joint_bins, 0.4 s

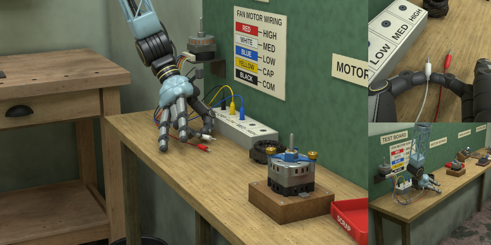R joints -12 82 -16 85 -58 29 -129, 730 -183 18, 5 -65 -76, -98 -19 10, 5, tips 0 -18 157, 30 104 173, 0 10 160, -30 117 163. Torso joints 846. Camera -238 -1357 522, 59 76 -29, 78 -62 -3

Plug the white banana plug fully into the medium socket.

128 120 128 135 128 128 126 0 128 122 131 128 127 129 128 136 135 128 120 133 128
